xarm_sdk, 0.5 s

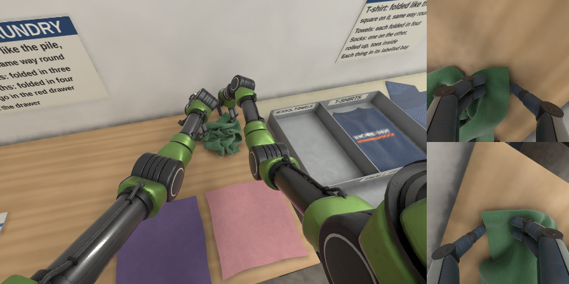R 779 -261 821, 4 0 -100, -84 -54 -3, 43, tips 0 -30 145, 12 30 146, -12 30 147. L 717 -102 825, 0 0 -100, 89 45 0, 41, tips 0 29 145, 12 -29 146, -12 -29 147. Base. Head -15 52. Camera 106 -21 1535, 59 -16 -79, -26 -97 0
right.set_servo_cartesian([779.4, -261.0, 821.3, -178.3, -1.3, -57.7])
right.set_gripper_position(289)
right.move_thumb(0.0, -30.2, 145.4)
right.move_index(11.5, 29.8, 146.5)
right.move_middle(-11.5, 29.8, 146.7)
left.set_servo_cartesian([716.9, -102.0, 824.8, -179.9, 0.0, 117.0])
left.set_gripper_position(276)
left.move_thumb(0.0, 29.5, 145.4)
left.move_index(11.5, -28.6, 146.5)
left.move_middle(-11.5, -28.6, 146.8)
base.move(0.0, 0.0, 0.0)
head.move(-14.9, 52.1)

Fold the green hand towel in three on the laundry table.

right.set_servo_cartesian([778.8, -261.4, 815.8, -178.2, -1.1, -57.6])
right.set_gripper_position(71)
right.move_thumb(0.0, -13.4, 142.1)
right.move_index(11.5, 14.8, 143.8)
right.move_middle(-11.5, 14.6, 144.2)
left.set_servo_cartesian([716.8, -101.8, 821.0, -180.0, -0.1, 117.0])
left.set_gripper_position(160)
left.move_thumb(0.0, 20.9, 143.9)
left.move_index(11.5, -21.8, 146.1)
left.move_middle(-11.5, -20.6, 146.0)
head.move(-14.7, 52.2)
